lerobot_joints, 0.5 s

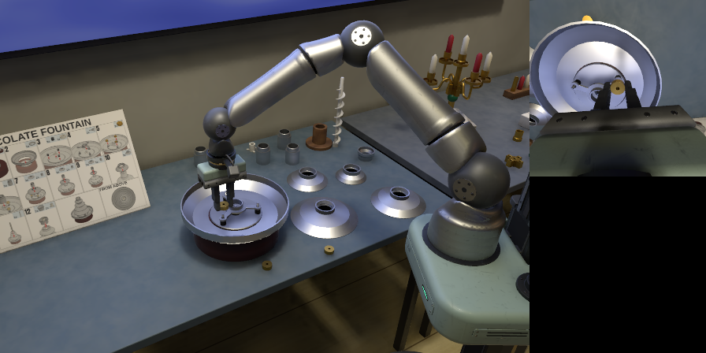R joints 49 53 50 92 -45 58 -103, 583 -160 151, 0 1 -100, 88 48 0, 25. Torso joints 504. Base. Camera 476 828 874, 0 -84 -54, -100 -1 1
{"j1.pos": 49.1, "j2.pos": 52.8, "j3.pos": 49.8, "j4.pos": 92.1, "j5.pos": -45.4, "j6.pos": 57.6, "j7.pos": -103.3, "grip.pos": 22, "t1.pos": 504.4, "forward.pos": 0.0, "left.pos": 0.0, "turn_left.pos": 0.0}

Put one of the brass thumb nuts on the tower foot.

{"j1.pos": 48.7, "j2.pos": 54.4, "j3.pos": 48.7, "j4.pos": 91.0, "j5.pos": -46.6, "j6.pos": 57.0, "j7.pos": -104.6, "grip.pos": 11, "t1.pos": 504.5, "forward.pos": 0.0, "left.pos": -0.1, "turn_left.pos": 0.0}
